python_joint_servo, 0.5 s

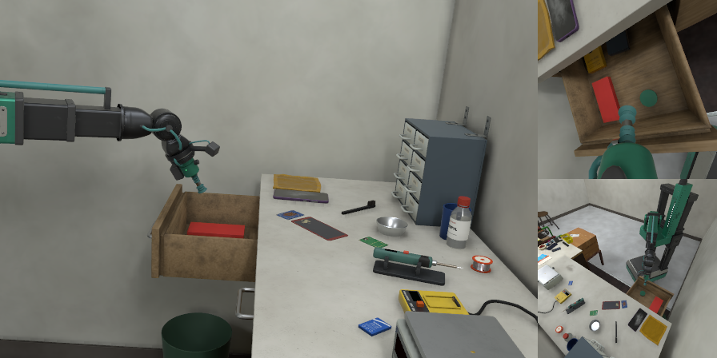R joints -56 86 78 78 0 -56 -146, 462 604 785, 29 41 -87, 41 -87 -28, 40. Torso joints 493. Camera 1242 -404 1207, -49 83 -29, 85 52 7
arm.servo_j([-0.973, 1.505, 0.078, 0.078, -0.005, -0.981, -2.549])
arm.gripper.move(0.040)
torso.move(0.493)

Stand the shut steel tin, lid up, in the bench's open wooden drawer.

arm.servo_j([-0.972, 1.527, 0.065, 0.065, 0.001, -0.757, -2.550])
